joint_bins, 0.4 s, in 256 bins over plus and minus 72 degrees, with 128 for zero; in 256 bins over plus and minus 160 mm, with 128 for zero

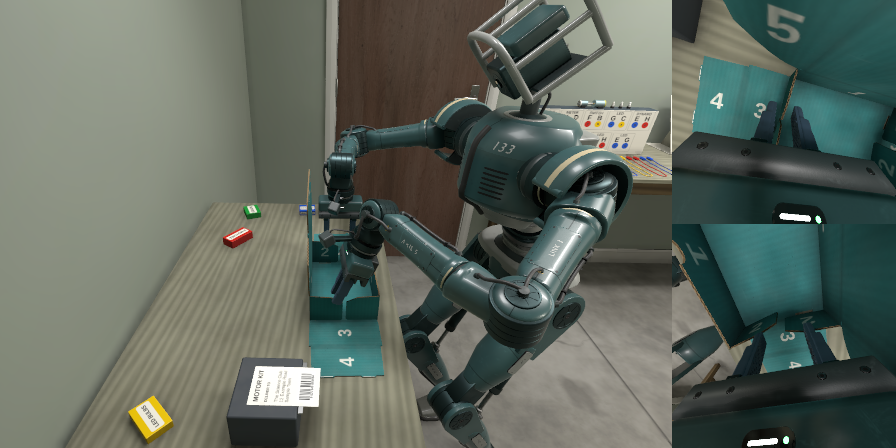R joints 73 35 -77 107 78 -97 -7, 426 -117 81, 0 1 -100, 97 -23 0, 53. L joints 71 35 -76 109 57 -86 60, 491 104 81, 36 -6 -93, -18 -98 0, 22. Torso joints 350. Base. Camera 682 750 635, -24 -84 -49, -97 26 2

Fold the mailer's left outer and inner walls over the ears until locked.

128 128 128 128 128 128 128 127 135 136 135 113 157 112 103 26 128 128 128 128
